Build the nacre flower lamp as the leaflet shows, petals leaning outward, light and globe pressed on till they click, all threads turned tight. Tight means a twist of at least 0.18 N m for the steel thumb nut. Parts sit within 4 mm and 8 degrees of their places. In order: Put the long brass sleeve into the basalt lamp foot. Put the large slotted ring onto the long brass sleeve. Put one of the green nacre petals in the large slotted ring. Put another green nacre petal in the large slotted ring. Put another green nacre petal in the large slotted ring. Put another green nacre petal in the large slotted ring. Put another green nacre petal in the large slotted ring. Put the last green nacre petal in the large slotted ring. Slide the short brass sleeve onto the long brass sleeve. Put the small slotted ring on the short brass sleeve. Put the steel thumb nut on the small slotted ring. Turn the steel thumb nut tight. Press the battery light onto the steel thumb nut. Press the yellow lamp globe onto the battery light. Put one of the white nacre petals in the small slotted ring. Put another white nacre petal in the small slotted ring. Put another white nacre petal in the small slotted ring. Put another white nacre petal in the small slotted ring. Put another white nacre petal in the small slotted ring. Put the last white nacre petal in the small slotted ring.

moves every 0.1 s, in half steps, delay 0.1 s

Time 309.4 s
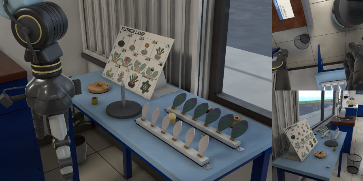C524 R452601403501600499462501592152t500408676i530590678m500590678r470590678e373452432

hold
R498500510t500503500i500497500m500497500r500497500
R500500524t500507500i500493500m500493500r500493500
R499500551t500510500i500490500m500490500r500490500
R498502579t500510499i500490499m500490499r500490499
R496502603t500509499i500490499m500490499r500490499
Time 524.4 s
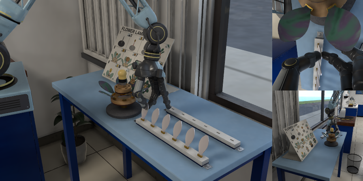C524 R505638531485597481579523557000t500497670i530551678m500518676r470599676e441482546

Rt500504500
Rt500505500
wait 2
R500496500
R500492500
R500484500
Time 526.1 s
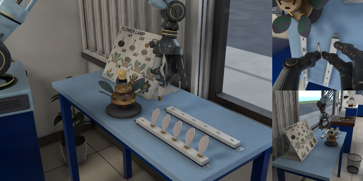C524 R523620551485597481577523559000t500498672i530551678m500518676r470600675e441484550

R449430572500472500500
R422434559502466500500e415446499
R408440549502462500500
R398456535500460500500
R398474523500462500500
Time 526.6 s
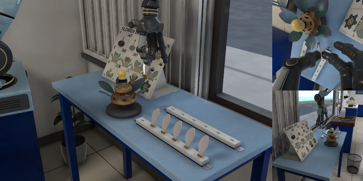C524 R505603568492597478557522579000t500498672i530551678m500518676r470600675e423472551

R412500513500470502500
R432522506500480502500
R457532501500490502500
R480528498500496502500
R494520499
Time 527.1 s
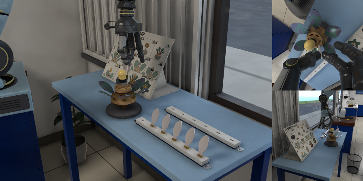C524 R486605570497597476539523589000t500498672i530551678m500518676r470600675e408465546

R498512500
R498504498500500500500
hold
R502500500
hold
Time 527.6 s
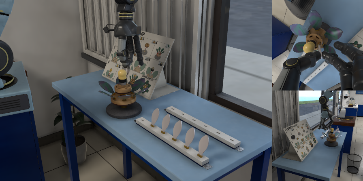C524 R486608570497597476539523589000t500498672i530551678m500518676r470600675e409466547

hold
R500504500500502500500
R502508502502504498500
R502510502
R500510498
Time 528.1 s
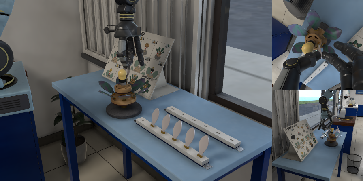C524 R486609571497597477540522589000t500498672i530551678m500518676r470600675e410466547

R501508496
R503506496
R502504498
R500504500
R500504500
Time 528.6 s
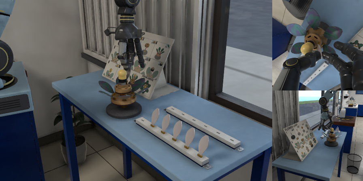C524 R487611570497597477540522589000t500498672i530551678m500518676r470600675e411466548

R500506502496500501500
R501510504493500503500
R501512504
R500510502498500502500
R500508500498500502500
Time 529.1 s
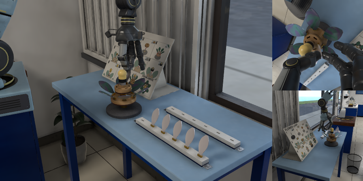C524 R487613571496597474540525588000t500498672i530551678m500518676r470600675e413468550

R500506502
R500500500
hold
hold
hold
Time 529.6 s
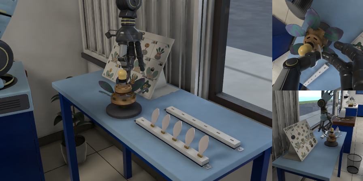C524 R487614571495596473540526588000t500497673i530551678m500518676r470600675e414469552

hold
hold
Rt500499499m500499499r500506497
Rt500497498m500506498
Rt500495498
Rt500494499m500506498r500493503
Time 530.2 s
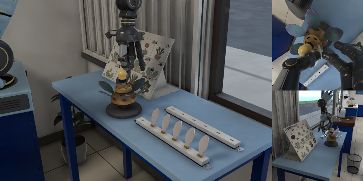C524 R487614571495596473540526588001t500496672i530551678m500520675r470603673e414469552

Rt500499500m500510501r500490505
Rt500502501m500510503r500490505
Rm500506503r500491504
Rt500503500m500503502r500493503
Rt500502500m500501502r500494502
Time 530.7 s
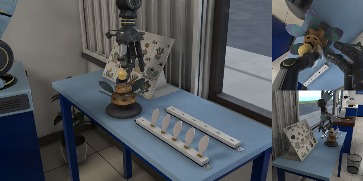C524 R487614571495596473540526588015t500494672i530551678m500532676r470593678e414469552

Rm500500501r500495501
Rr500496501
Rr500495501
R500498500r500495501
R500494502r500495501
R501486504r500495501
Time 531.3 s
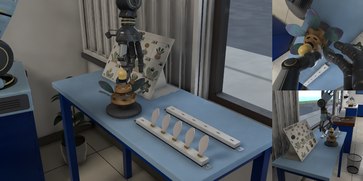C524 R487614571495596473540526588014t500496672i530551678m500533678r470582681e414469551

R508472501500504500500r500495501
R517464495500508500500r500495500
R537472472500512498500r500496500
R556484445502518498500r500496500
R569506421502524500500r500495500
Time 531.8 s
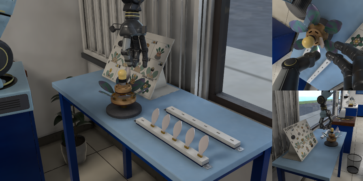C524 R492607567494596474546526585014t500496672i530551678m500533678r470575682e413468549

R573522407502526500500r500495500
R570534401502526498500r500495500
R565540396501528496500r500495500
R555546396501528496500r500495500
R544552398502526498500r500495500
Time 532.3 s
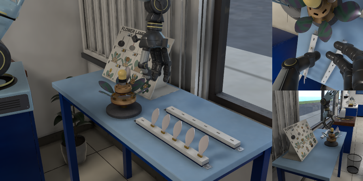C524 R511614541489597478567524571014t500496672i530551678m500533678r470567682e429474545

R527558407501522496500r500495499
R508562422501520496500r500495499
R493560448500512498500r500496499
R487552469500506498500r500495499
R487542483r500495499
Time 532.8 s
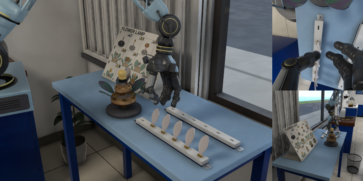C524 R515631520486597482578522558014t500496672i530551678m500533678r470560681e443481540

R490532490r500495499
R493524495r500495499
R496516497r500495499
R498506500r500496499
Rr500498499
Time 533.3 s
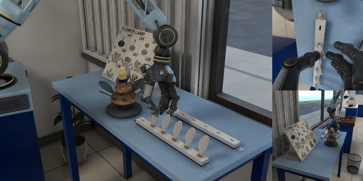C524 R513638518486597482579522558014t500496672i530551678m500533678r470552679e446484539

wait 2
Rt500504498m500494502
Rm500488498
Rm500487497
Rm500486496
Rt500501499m500488497
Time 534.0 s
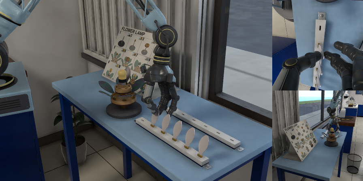C524 R513638518486597482579522558001t500499670i530551678m500523677r470550678e446484539

Rm500488496
Rm500487495
Rt500501500
Rt500502500m500488495
Rt500503500
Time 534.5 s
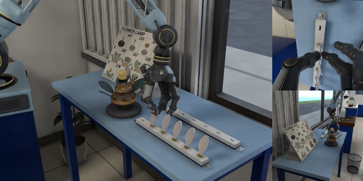C524 R513638518487597482579522558000t500497671i530551678m500518676r470550678e446484539

Rt500505499
hold
hold
R500496500
R500492500
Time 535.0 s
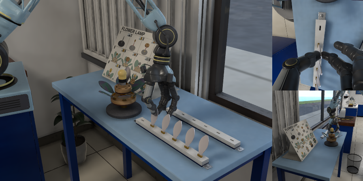C524 R513638518487597482579522558000t500497672i530551678m500518676r470550678e446484539

R500484500
R500476502e485490505
R496464501
R490456500
R469446501500490500500
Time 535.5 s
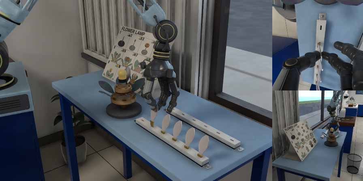C524 R513632519487597482579522558000t500497672i530551678m500518676r470550678e443482540

R448440507500478500500
R426440515500464500500
R412446517500452502500
R405452522500444502500
R406454528498440502500
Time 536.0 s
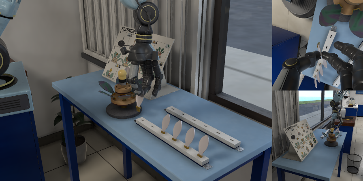C524 R497617521492597479561521576000t500497672i530551678m500518676r470550678e421468535

R405456534498438502500
R407458542500438502500
R410460551500438502500
R415462566500434502500
R433466582500432502500
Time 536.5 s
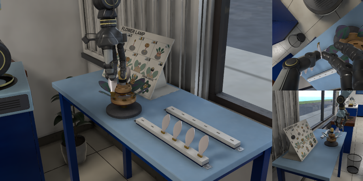C524 R472605532506597477508522597000t500497672i530551678m500518676r470550678e389456524

R463476595500432502500
R498490601502436502500
R531508599502448502500
R551518588502464502500
R558526571502480502500
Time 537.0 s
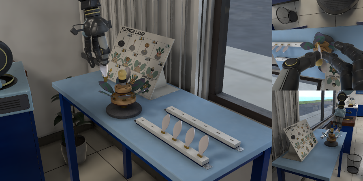C524 R465600557518597484451523584000t500497672i530551678m500518676r470551678e381455522

R552528552502492500500
R536526529
R520522514
R509514506
R502508500
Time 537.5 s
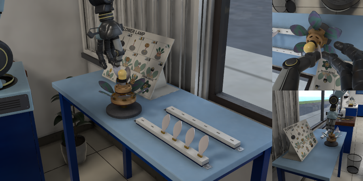C524 R476607569518597486443522579000t500497672i530551678m500518676r470551678e395459534

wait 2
R500500500
hold
R500502500
R498506502
R498508502500500498500
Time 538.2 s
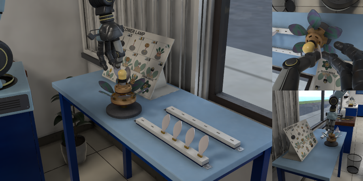C524 R476608569519597486443522579000t500497672i530551678m500518676r470551678e396459534

R500508502
R502506500
R502506500
R502504500
R502504500
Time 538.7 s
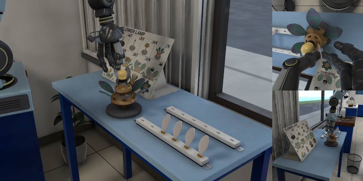C524 R476611570519597486444523580000t500497672i530551678m500518676r470551678e397459535

R502504500
R498506502496500497500
R495508503494500497500
R495510503496500497500
R498512502496500497500
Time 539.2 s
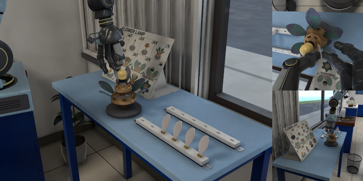C524 R476612570520597484444525579000t500497672i530551678m500518676r470551678e398460537

R498510500
R500506500
R500502498
R500500498
R500500500
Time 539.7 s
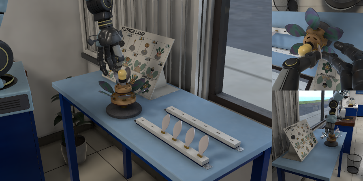C524 R476614570522596483444527579000t500497672i530551678m500518676r470551678e399460539

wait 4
Rt500497500m500506499
Rt500495500
Rt500493501m500506498
Rt500496500m500508499
Rt500501500m500511502
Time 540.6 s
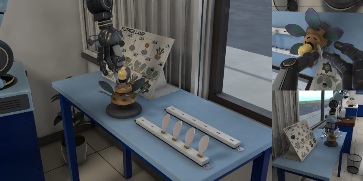C524 R476614570522596483444527579008t500492672i530551678m500524674r470551678e399460539

Rt500504499m500508503
Rm500504503
hold
Rt500501500m500500501
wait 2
R498494500
R496486501
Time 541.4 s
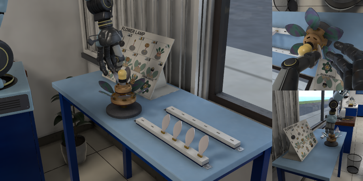C524 R476614570522596483444527579014t500495671i530551678m500533678r470551678e399460539

R486474500
R477464492
R461460467
R454460441500502500500
R464462416500510500500
